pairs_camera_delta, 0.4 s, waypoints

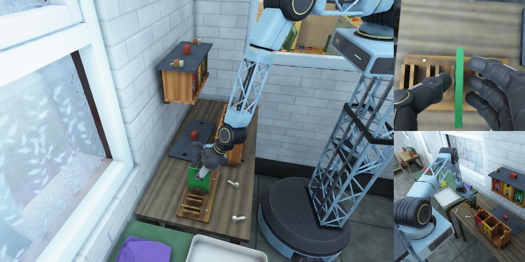R 9 182 1024, -45 61 65, 26 -61 75, 22, tips 0 -23 176, 30 21 179, 0 21 179, -30 21 178. Base. Camera 923, 0 -79 -61

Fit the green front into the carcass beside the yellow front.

position x=-1 y=+0 z=+0 rotation rx=-0.1 ry=-0.2 rz=+0.1 grip=-3 thumb thumb_x=+0 thumb_y=+2 thumb_z=+0 index index_x=+0 index_y=-3 index_z=+0 middle middle_x=+0 middle_y=-3 middle_z=+0 ring ring_x=+0 ring_y=-2 ring_z=+0 | base forward=+0 left=+0 turn_left=+0.0
